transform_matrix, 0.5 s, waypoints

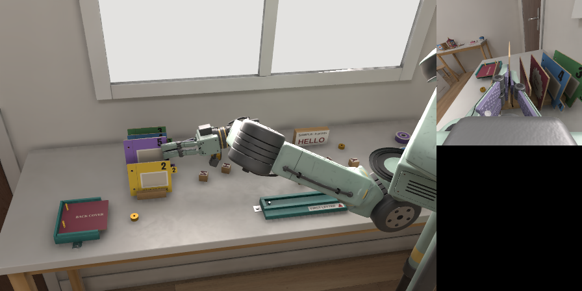R 812 98 127, 70 70 -14, 68 -71 -19, 1. Base. Camera 183 800 815, 44 -68 -58, -83 -56 2
matrix: 0.237 0.676 0.698 0.812 -0.038 -0.711 0.702 0.098 0.971 -0.193 -0.143 0.127; gripper: 0.001
base: 0.000 0.000 0.000

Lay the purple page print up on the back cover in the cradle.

matrix: 0.488 0.552 0.676 0.855 -0.270 -0.641 0.718 0.134 0.830 -0.533 -0.164 0.189; gripper: 0.000
